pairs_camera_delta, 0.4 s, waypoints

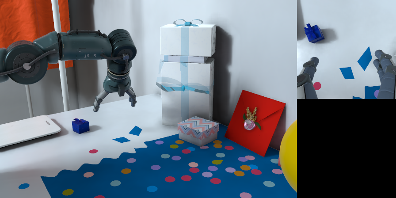R -102 17 985, -15 65 74, 92 -19 35, 100, tips 0 -58 123, 10 56 123, -10 56 123. Camera 424, -3 -95 -32

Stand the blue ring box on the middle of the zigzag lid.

position x=-106 y=+14 z=+33 rotation rx=-4.6 ry=-20.9 rz=-6.9 thumb thumb_x=+0 thumb_y=+0 thumb_z=+0 index index_x=+0 index_y=+0 index_z=+0 middle middle_x=+0 middle_y=+0 middle_z=+0
